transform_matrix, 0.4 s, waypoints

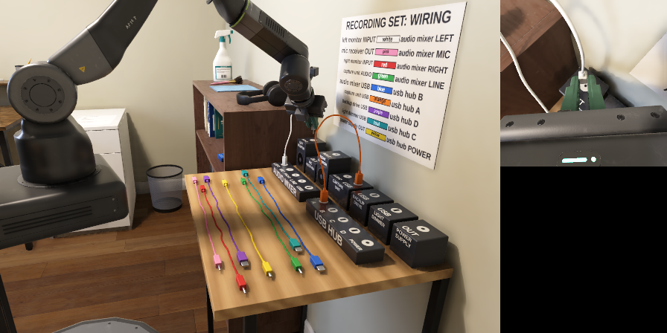R 765 -52 916, 63 31 -71, 45 -90 0, 11. Base. Camera 19 -835 1153, 52 79 -34, 84 -55 0
matrix: 0.633 0.445 0.633 0.765 0.315 -0.895 0.315 -0.052 0.707 0.000 -0.707 0.916; gripper: 0.011
base: 0.000 0.000 0.000

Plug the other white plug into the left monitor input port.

matrix: 0.632 0.445 0.634 0.767 0.313 -0.895 0.317 -0.053 0.708 -0.001 -0.706 0.900; gripper: 0.000
